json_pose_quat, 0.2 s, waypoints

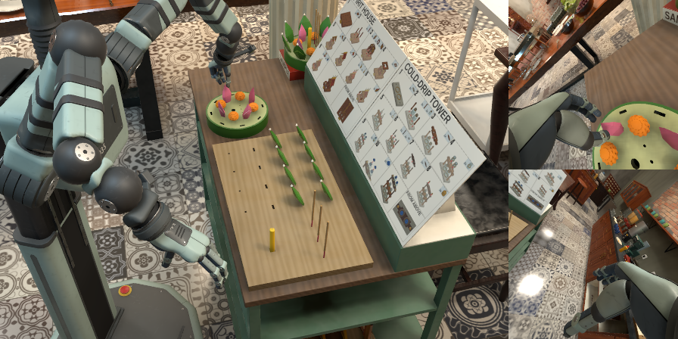R 443 -330 439, 0 0 -100, 100 0 0, 81, tips 13 -10 103, 18 89 104, 3 90 105, -11 90 102. L 198 657 114, 16 -6 -99, 76 -64 16, 24, tips 13 -21 105, 20 -57 106, 6 -58 105, -8 -34 55. Base. Camera 695 -875 1214, -19 71 -68, 97 24 -2
{"right": {"position": [0.443, -0.330, 0.439], "rotation": [0.001, -0.707, -0.707, 0.001], "gripper": 0.081, "thumb": [0.013, -0.010, 0.103], "index": [0.018, 0.089, 0.104], "middle": [0.003, 0.090, 0.105], "ring": [-0.011, 0.090, 0.102]}, "left": {"position": [0.198, 0.657, 0.114], "rotation": [0.060, 0.902, 0.423, 0.058], "gripper": 0.024, "thumb": [0.013, -0.021, 0.105], "index": [0.020, -0.057, 0.106], "middle": [0.006, -0.058, 0.105], "ring": [-0.008, -0.034, 0.055]}, "base": [0.000, 0.000, 0.000]}

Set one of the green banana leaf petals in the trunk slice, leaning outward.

{"right": {"position": [0.443, -0.331, 0.438], "rotation": [0.001, -0.707, -0.707, 0.000]}, "left": {"position": [0.247, 0.627, 0.154], "rotation": [0.080, 0.839, 0.533, 0.076], "middle": [0.006, -0.057, 0.105]}}
